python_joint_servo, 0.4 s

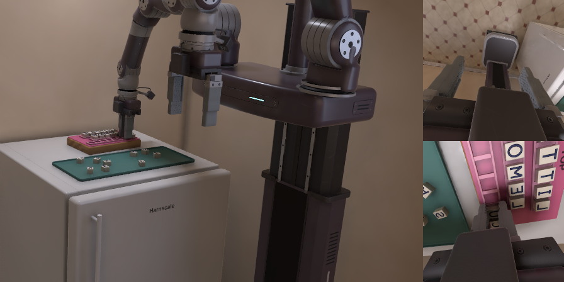R joints 95 70 16 68 0 27 -98, 24 -652 49, 0 -1 -100, 6 -100 1, 20. L joints -9 16 12 116 0 36 9, 391 135 320, 0 0 -100, 0 -100 0, 94. Torso joints 892. Base. Camera 1075 960 554, -65 -72 -26, -76 65 8
right.servo_j([1.651, 1.214, 0.276, 1.182, 0.003, 0.463, -1.716])
right.gripper.move(0.020)
left.servo_j([-0.161, 0.274, 0.211, 2.026, 0.000, 0.631, 0.161])
left.gripper.move(0.094)
torso.move(0.892)
base.move(0.000, 0.000, 0.000)

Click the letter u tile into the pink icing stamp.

right.servo_j([1.646, 1.208, 0.281, 1.189, -0.017, 0.456, -1.693])
right.gripper.move(0.035)
left.servo_j([-0.158, 0.273, 0.211, 2.027, 0.001, 0.632, 0.157])
